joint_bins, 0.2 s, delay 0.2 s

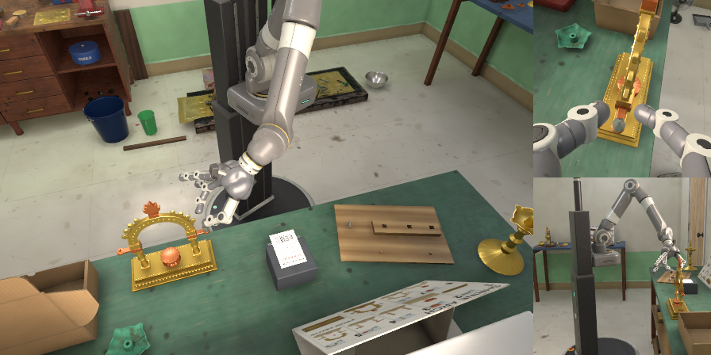R joints 5 29 -37 125 118 -33 45, 353 -464 207, -17 -73 -67, -98 19 4, 25, tips 0 -25 176, 30 124 157, 0 23 178, -30 122 160. Torso joints 762. Base. Camera 911 -705 960, -53 44 -72, 64 77 -1

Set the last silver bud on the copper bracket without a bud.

128 129 128 128 128 129 128 41 128 128 128 128 128 128 128 128 128 128 128 128 142 128 128 128
